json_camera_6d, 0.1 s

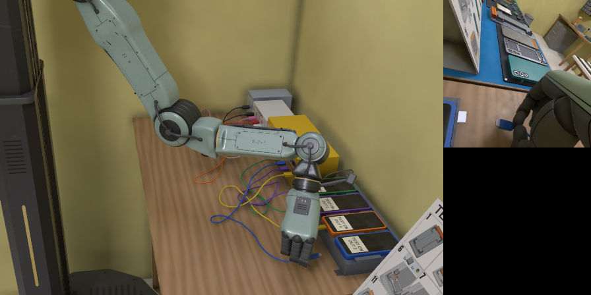R 191 263 1188, 0 88 48, -32 46 -83, 0, tips 18 47 129, 26 62 131, 8 53 84, -13 49 74. Base. Camera 830, 5 -87 -49
{"arm": {"position": [0.191, 0.263, 1.188], "rotation": [0.947, 0.155, -0.282, -0.322, 0.456, -0.830], "gripper": 0.000, "thumb": [0.018, 0.047, 0.129], "index": [0.026, 0.062, 0.131], "middle": [0.008, 0.053, 0.084], "ring": [-0.013, 0.049, 0.074]}, "base": [0.000, 0.000, 0.000]}

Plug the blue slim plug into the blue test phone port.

{"arm": {"position": [0.179, 0.269, 1.181], "rotation": [0.874, 0.222, -0.432, -0.486, 0.419, -0.767], "gripper": 0.000, "thumb": [0.023, 0.054, 0.126], "index": [0.026, 0.057, 0.128], "middle": [0.008, 0.053, 0.084], "ring": [-0.013, 0.049, 0.075]}, "base": [0.000, 0.000, 0.000]}
